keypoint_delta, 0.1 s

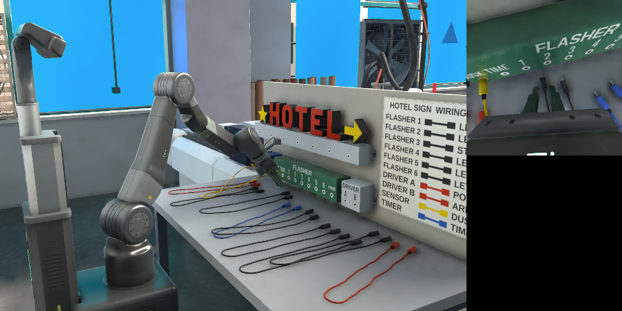R 168 473 1642, 55 82 16, 28 0 -96, 21. Base. Camera 1383, 0 21 98, 100 2 0

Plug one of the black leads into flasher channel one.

R505508499498500504501500505
